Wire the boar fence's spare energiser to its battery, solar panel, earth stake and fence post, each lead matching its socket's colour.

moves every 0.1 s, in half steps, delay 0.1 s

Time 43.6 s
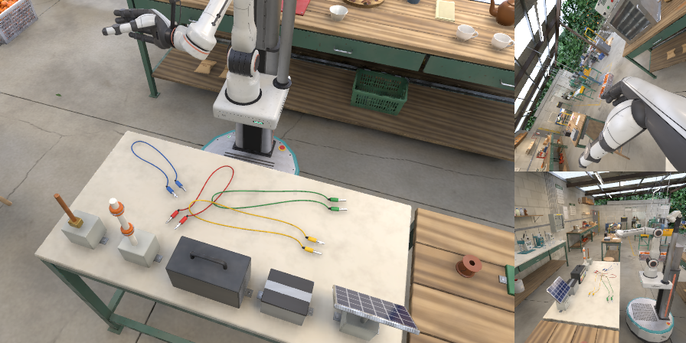C552 R391660513400501491491524597136t521485675i530648677m506649678r482650673l460647646e488650584

hold
Ri499500500m500498500
Ri497500500m500473498r500485502l500497502
Ri494500500m501437479r501441491l502469509
Ri493500499m502424446r502417458l509424494
Rm503447440r503432425l510415454
Rm502480459r502471436l506449436
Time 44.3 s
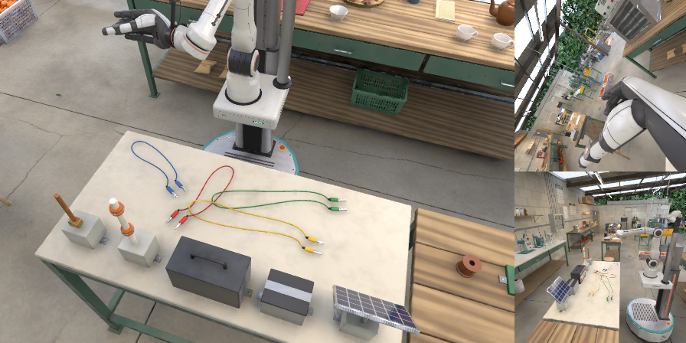C552 R391660513400501491491524597109t521484675i524647677m507582652r483586659l464606654e488650584

Rl501487452
R499500502m500499491r501500493l500502483
Rr501500498l501500495
Rm500500496l501500497 B501503500
Rl501500497 B503510500
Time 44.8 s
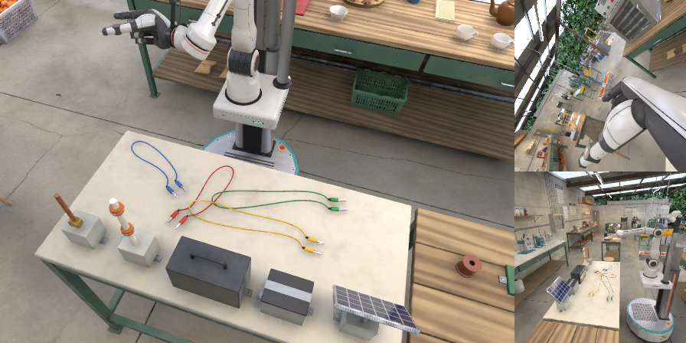C552 R391660513400501491491524597097t521484675i522643678m509562607r486557595l469554589e488650584

B507520500
Rl500501498 B510530500
B513539500
B515546500
B517552500
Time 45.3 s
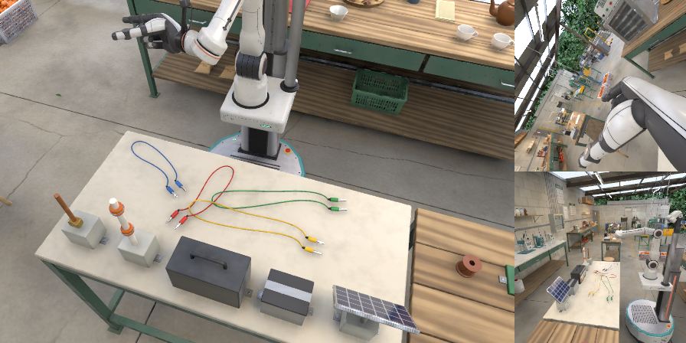C552 R401660506400501491491524597097t521484675i522643678m509562606r486557594l470555585e498650577

R503498499 B519558500
B521562500
B521564500
B521565500
B521563500
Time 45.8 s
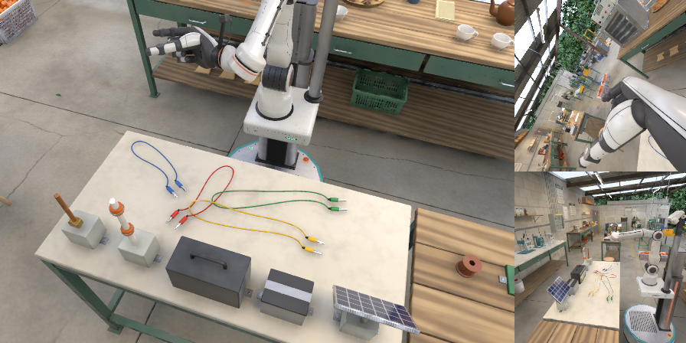C552 R429660488400501491491524597097t521484675i522643678m509562606r486557594l470555585e526650559

B520560500
B519556500
B517551500
B515544500
B512537500
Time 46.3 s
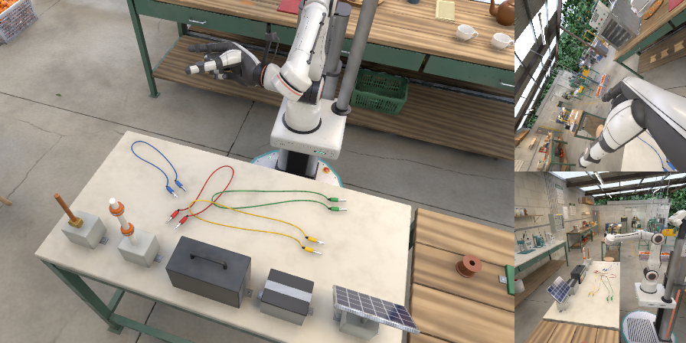C552 R458659469400501491491524597097t521484675i522643678m509562606r486557594l470555585e554650540

B509528500
B506518500
B503508500
hold
hold
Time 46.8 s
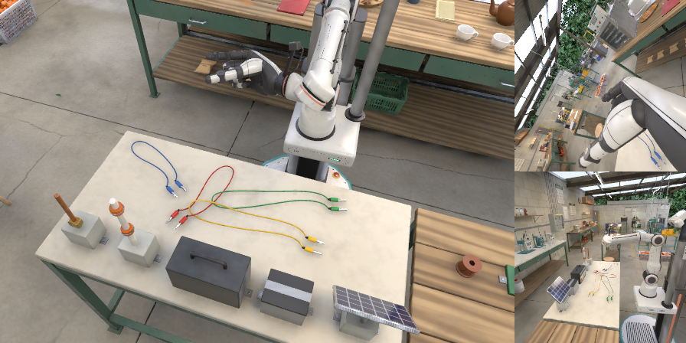C552 R469659461400501491492524597097t521484675i522643678m509562606r486557594l470555585e566650532

hold
hold
R501504492509492500500t500502500i499500500
R501508483519484497500t500507501i500495500
R501512478523478497500t500512501i500490500
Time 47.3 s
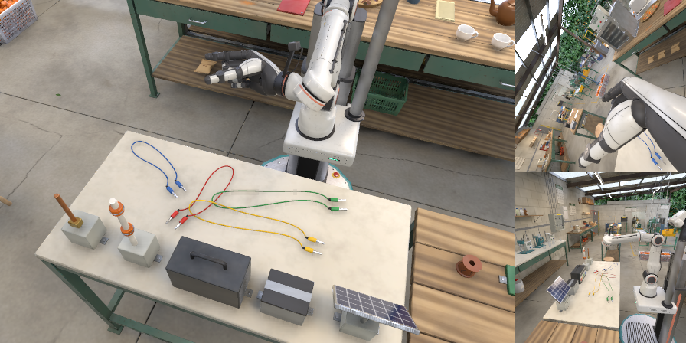C552 R469660460401502489489522597096t522485675i521643678m509562606r486557594l470555585e566650533

R500514474526474496500t500515501i500489500
R502518470526472496500t500513500i500490499
R503518468528472497500t500512500i500489500
R503520468528472497500t500512500i500489500
R505522467526472496500t500512500i500487500
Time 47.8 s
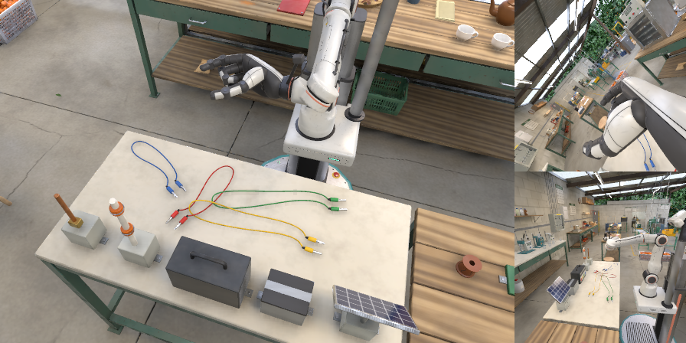C552 R469664452406510468467499595067t522505676i522626678m509562606r486557594l470555585e567651540

R507524464525472498500t500511500i500488495
R508526462527472499500t500509496i500488487
R510528463527472499500t500509490i502488480
R512530462527470499500t501510483i502490485
R512532462525470498500t500506487i502491492
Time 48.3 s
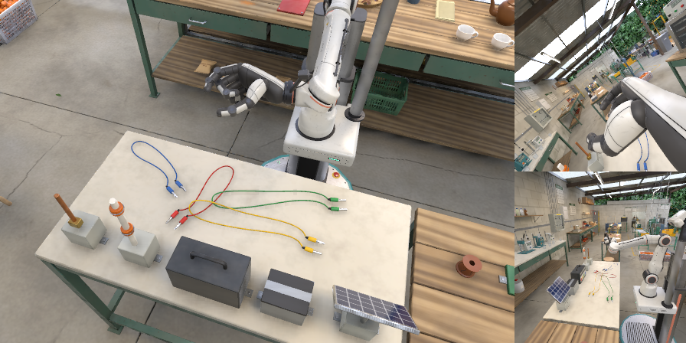C552 R472672440417522449445478580038t522523672i522603664m509562606r486557594l470555585e569652546

R513534460525470498500t500504490i501491498
R517536460525470498500t501507494i500495500
R520538459527470499500t502511496i500496500
R522540459524470500500
R524542460524468500500t501506500
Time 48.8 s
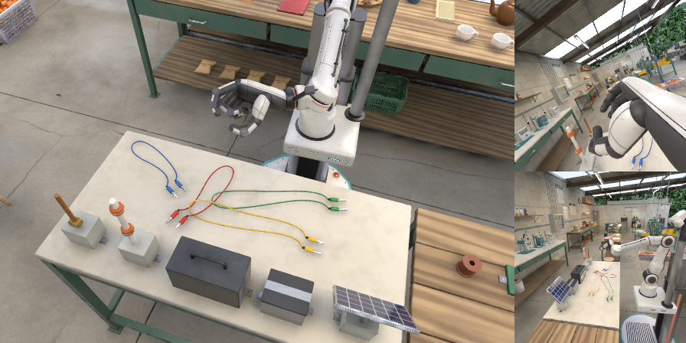C552 R477683428433537435426462556020t523536655i524593657m509562606r486557594l470555585e571653551

R526542461524468500500t500500498i501493498m500500498r499501498l501500499
R528546460522468499500t500498500i500499500m500501500r499500500l501500500
R530548461522468499500t500499500i500499500m500500501
R532550462522468499500t501508498i501495498m500500498r500500498l500501498
R536550463522468499500t500503500i500501500m500500501r500501500l500501500
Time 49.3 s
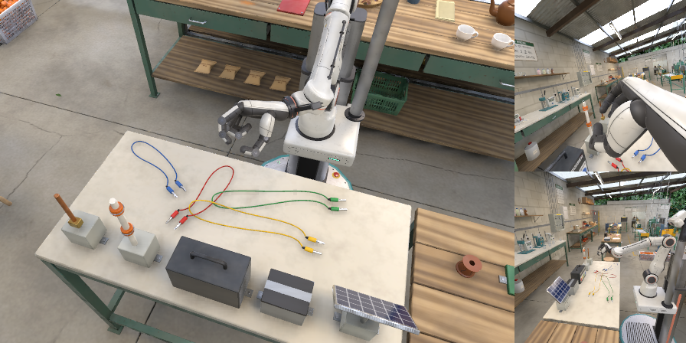C552 R485696417453552429414454523015t524540655i525590656m509562605r486557594l470555585e572653553

R537552466522468499500m500500501l500500501
R538552468520468498500r500500501
R541554470521466496500
R543556471521466496500
R544556473519466495500
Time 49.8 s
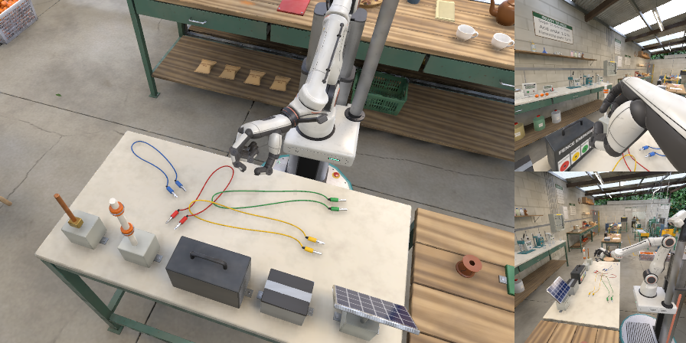C552 R497711407475567430412454487012t524543655i525590656m509562605r486557594l469556585e573653552

R545558476519468495500
R548558479519468495500
R549558482518466495500
R548560484518466493500
R549560488519466491500
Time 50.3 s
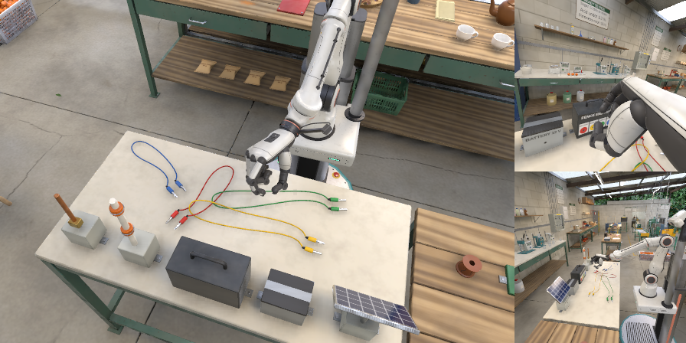C552 R511728401498580439420463454012t524543655i525590656m509562605r486557594l470556585e572652547

R550556491519466491500
R548554495518468493500
R549554497519468491500
R548554499520468489500
R548556501518468488500
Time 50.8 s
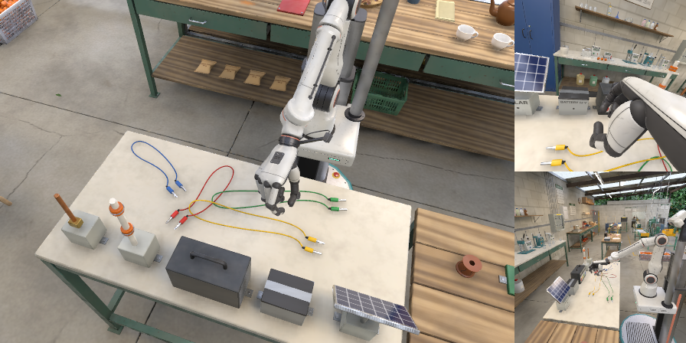C552 R526744400520588458436479426012t524543655i525590656m509562605r486557594l470556585e569651539

R547556503518468488500
R543552506517470490500
R534546508512476492500
R522538505509484493500
R509524504
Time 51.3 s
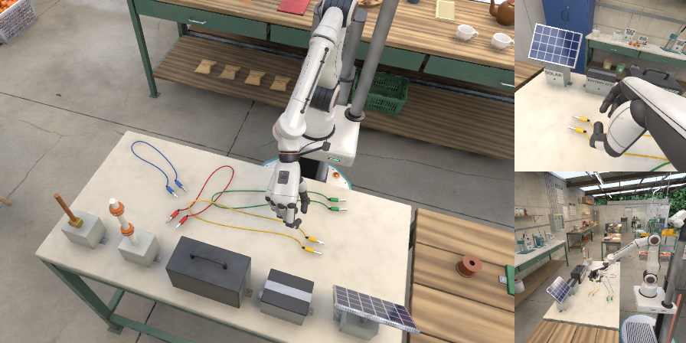C552 R539759402537591480458497409012t524543655i525590656m509562605r486557594l470556585e563650527

R504508502501498498500
hold
R499498502
R500502500
R506520496
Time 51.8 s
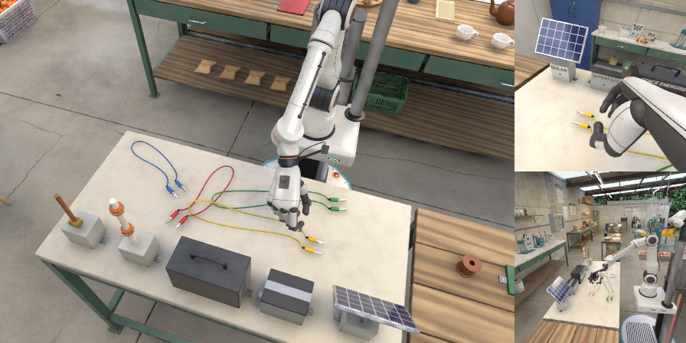C552 R541762403539591484461500408012t524543655i525590656m509562605r486557594l470556585e562650524

R514538493500498500500
R517548492500496500500
R517546492500496500500
R518546493
R517546490500498500500
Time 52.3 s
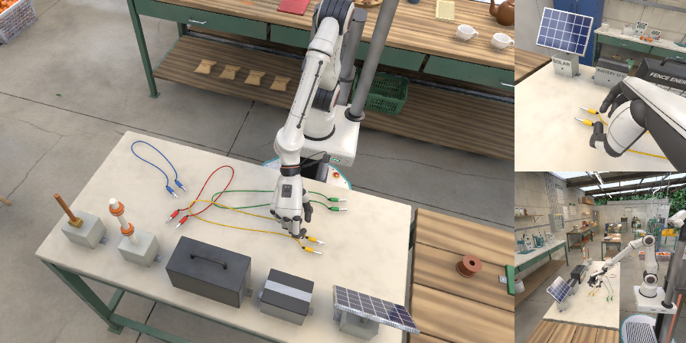C552 R544772401539591485464500407012t524543655i525590656m509562605r486557594l470556585e559651517

R517538490
R517530490
R514520497
R510514507
R509508515498500499500
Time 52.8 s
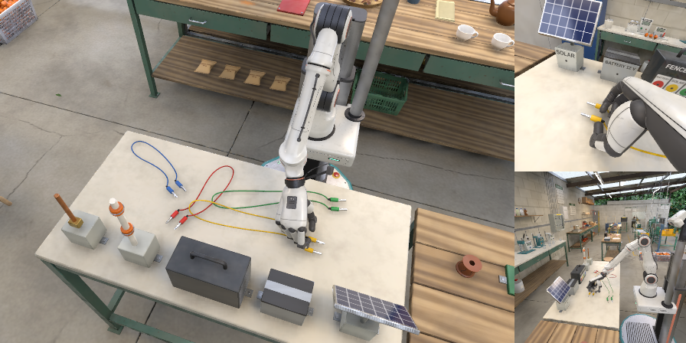C552 R549782398539591486464501407012t524543655i525590656m509562605r486557594l470556585e557653509

R508504521
R508504523
R506506520
R504514515
R501518507
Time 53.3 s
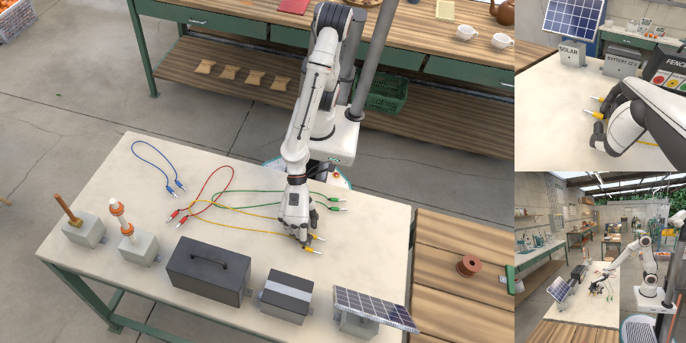C552 R551784403540591485464500407012t524543655i525590656m509562605r486557594l470556585e558653512

R500514504
hold
hold
Rt500504501i500498501
R501500503t500506501i500496501
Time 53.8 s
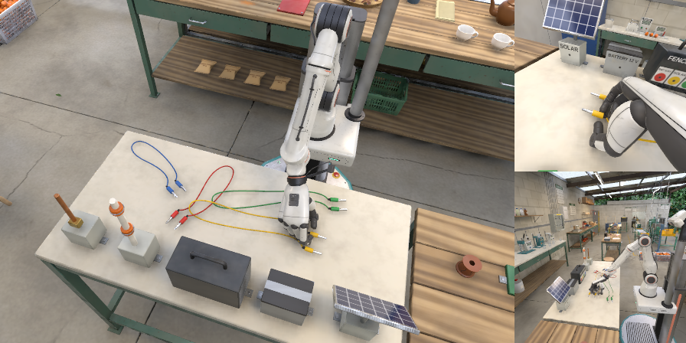C552 R551786404540591485465500407012t525543654i525590656m509562605r486557594l470556585e557653510

Ri500495500
Ri500495500
Rt499502500i500495500
R500500500i500495500
Rt499502500i500495500
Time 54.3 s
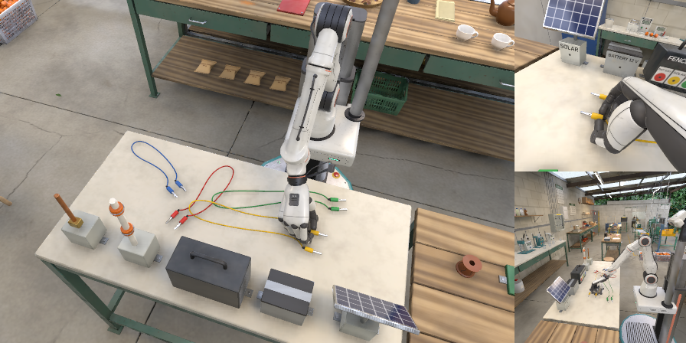C552 R551786404540591485465500407002t525550655i525584657m509561605r486557594l470556585e557653511

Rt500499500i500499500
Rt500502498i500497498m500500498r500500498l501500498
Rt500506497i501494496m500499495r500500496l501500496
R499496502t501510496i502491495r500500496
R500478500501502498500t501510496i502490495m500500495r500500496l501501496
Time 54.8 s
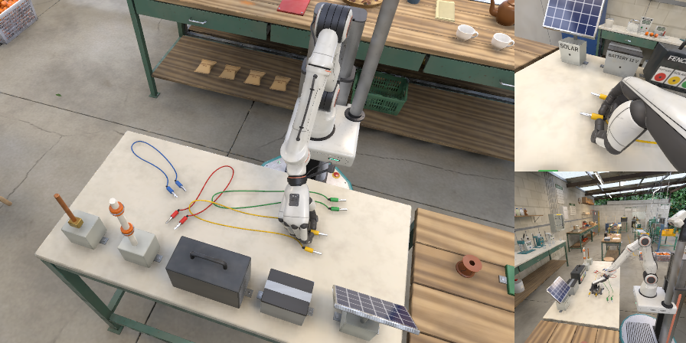C552 R551786404540591485465500407000t525551654i526581656m509561602r486557591l470556582e557653510

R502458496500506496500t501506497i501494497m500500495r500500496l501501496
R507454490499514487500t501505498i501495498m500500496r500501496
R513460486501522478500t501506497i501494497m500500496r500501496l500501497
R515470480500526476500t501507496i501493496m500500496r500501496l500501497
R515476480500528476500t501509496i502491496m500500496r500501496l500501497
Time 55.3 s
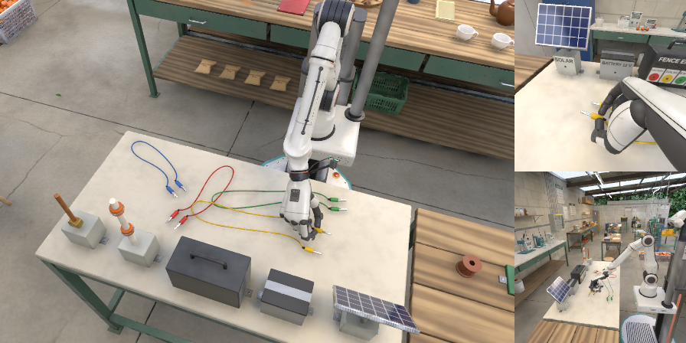C552 R553777401548585480453505412000t525551654i526580656m509561595r486558585l470557577e559652516

R515482480500528474500t501510495i502490495m500501497r500501497l500501497
R518484479500526474500t501512494i502489494m500501497r499501497
R518486479500526476500m500502498r499502498l500501498
R518486477500528476500t501514494i502487494m500502498
R521486476501530477500r500502499
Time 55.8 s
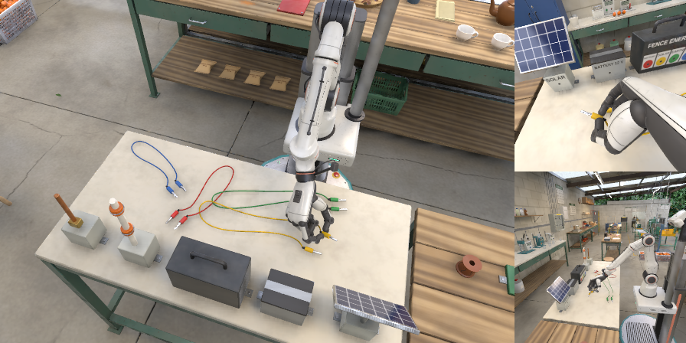C552 R559772394559573466435519427000t525551654i526580656m509563590r486559580l469559573e561652516

R525486474503530477500
R527486473504532480500
R529486469505532485500
R532488466505534489500
R536490463505536493500
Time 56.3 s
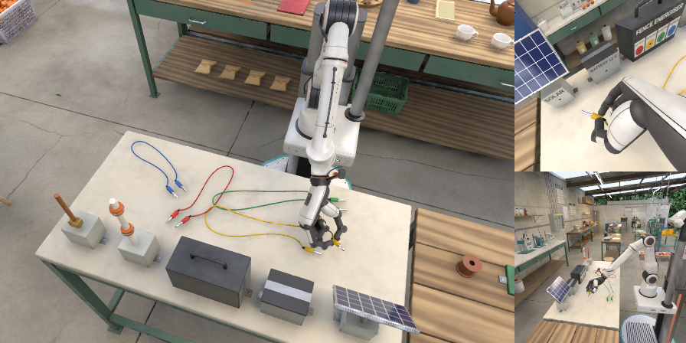C552 R566768385559563450421534449000t525552654i526580656m509564589r486561579l469559572e563652515

R540494463506536501500
R540494463508534508500
R537496464507534514500
R536500468507532518500
R535502469506530520500
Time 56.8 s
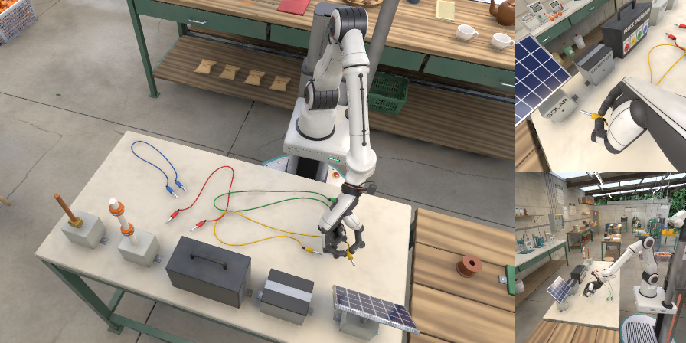C552 R575768374537569438407532481000t525552654i526580656m509564589r486561579l469559572e568653508

R533504469506530520500
R530506471504530521500
R529508473502530520500
R526508474500532520500
R525510474498532519500
